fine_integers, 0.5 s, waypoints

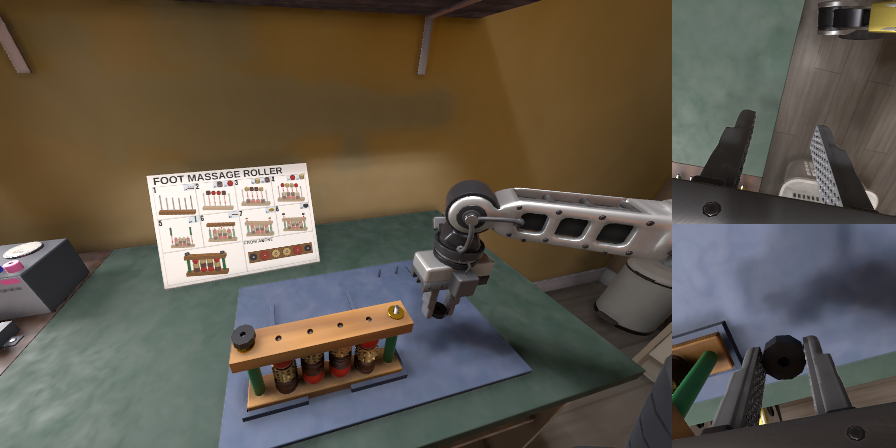R 299 -354 856, 0 0 -100, -33 -94 0, 30. L 311 188 1001, 0 1 -100, -97 26 0, 44. Base. Camera 119 -43 1217, 76 -41 -51, -48 -88 0
29919,-35385,85585,30952,-5266,71,3020,31143,18814,100097,-19094,24929,110,4400,0,0,0

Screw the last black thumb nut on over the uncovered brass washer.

30548,-25987,97431,31355,-1649,-7,2226,35050,3067,97545,-17805,25847,61,4400,-1,-2,-3
